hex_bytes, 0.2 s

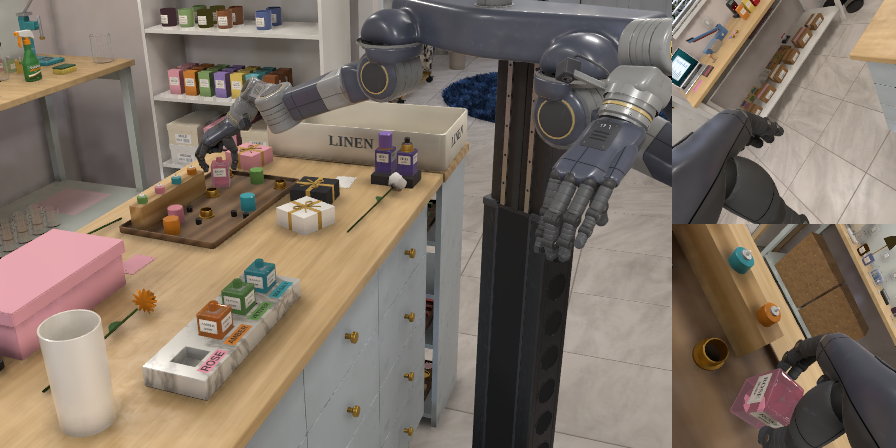R -340 675 1942, -3 98 20, -100 -2 -5, 59, tips 15 10 125, 24 84 125, 6 84 126, -10 40 66, -21 39 59. L 277 386 832, 0 100 0, 77 0 64, 96, tips 15 12 123, 21 -106 124, 4 -106 125, -13 -107 122, -28 -104 102. Base. Camera 737, -1 40 91, 100 3 0

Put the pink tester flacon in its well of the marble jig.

8008008008008008007287FB8448008007BE8008007BE800800800800800800800800800800800800800000800800800800800800800800800800800800800800800800800800
